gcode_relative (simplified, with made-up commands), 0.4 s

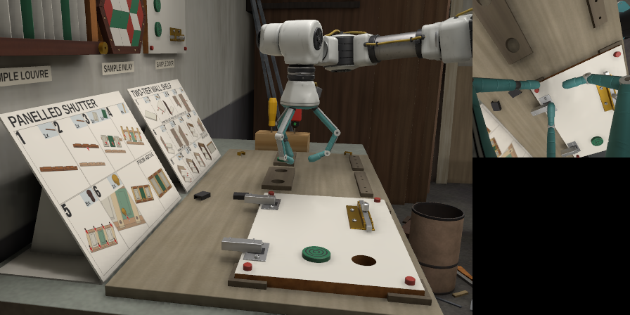R 484 -290 95, 1 0 -100, -7 100 0, 47, tips 0 -30 168, 26 15 167, -26 15 167. Base. Camera 956 596 360, -33 -91 -23, -94 34 1

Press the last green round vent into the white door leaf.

G91 G1 X-33.8 Y-85.3 Z-0.4 A0.2 B-0.1 C1.9 S46.6
